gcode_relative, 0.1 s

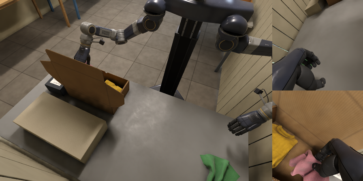R 420 -501 944, 0 0 -100, 100 0 0, 0, tips 14 35 124, 22 49 125, 5 49 126, -13 47 121, -28 50 109. L 410 407 908, 0 0 -100, -64 76 0, 40, tips 15 -19 124, 21 -74 125, 4 -74 125, -12 -75 122, -28 -77 110. Base. Camera 918 31 1642, -55 -21 -81, -40 91 4

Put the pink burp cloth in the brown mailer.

T1 G91 G1 X-0.1 Y-2.1 Z-11.3
